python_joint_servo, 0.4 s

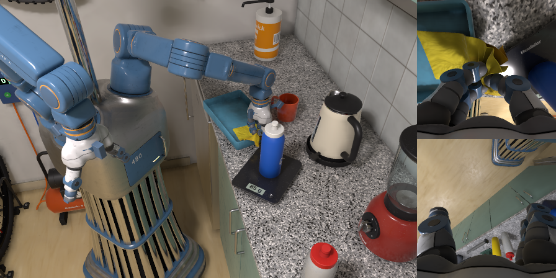R joints 5 1 -3 115 -22 64 -88, 360 -300 1263, 0 0 -100, 0 100 0, 115, tips 0 -72 116, 15 70 117, -15 70 117. L joints -28 83 -80 107 86 60 70, 447 313 978, 6 -4 -100, 86 -51 7, 0, tips 0 8 111, 16 -8 114, -16 -8 114. Torso joints 343. Camera 878 -595 1826, -44 61 -66, 83 56 -3
right.servo_j([0.092, 0.010, -0.049, 1.999, -0.388, 1.112, -1.542])
right.gripper.move(0.115)
right.move_thumb(0.000, -0.072, 0.116)
right.move_index(0.015, 0.070, 0.117)
right.move_middle(-0.015, 0.070, 0.117)
left.servo_j([-0.481, 1.447, -1.392, 1.873, 1.503, 1.053, 1.220])
left.gripper.move(0.000)
left.move_thumb(0.000, 0.008, 0.111)
left.move_index(0.016, -0.008, 0.114)
left.move_middle(-0.016, -0.008, 0.114)
torso.move(0.343)

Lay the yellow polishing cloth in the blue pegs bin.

left.servo_j([-0.480, 1.449, -1.389, 1.870, 1.503, 1.051, 1.223])
left.move_thumb(0.000, 0.004, 0.109)
left.move_index(0.015, -0.004, 0.111)
left.move_middle(-0.016, -0.005, 0.112)
